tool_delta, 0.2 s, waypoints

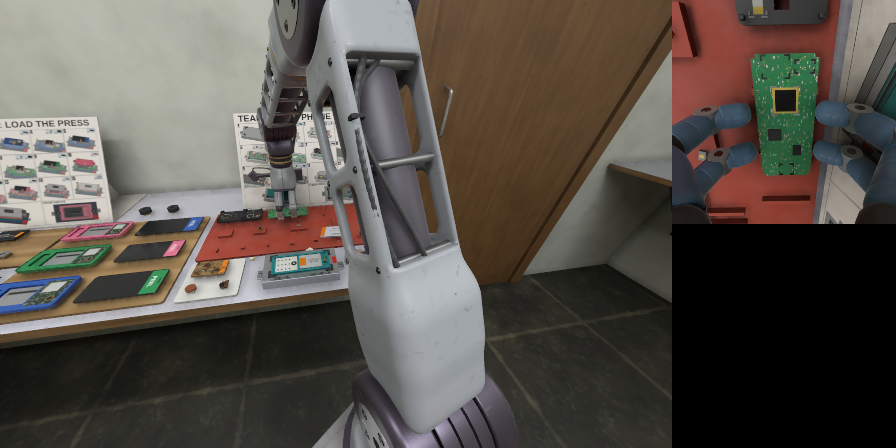R -146 353 590, 0 100 1, -18 -1 98, 48, tips 18 -32 131, 18 32 131, -18 33 131, -18 -32 131. Base. Head -41 34. Camera 368, 0 56 83, 100 0 0

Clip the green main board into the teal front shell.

R500500505500500500499t500500500i500500500m500500500r500500500 B500500500
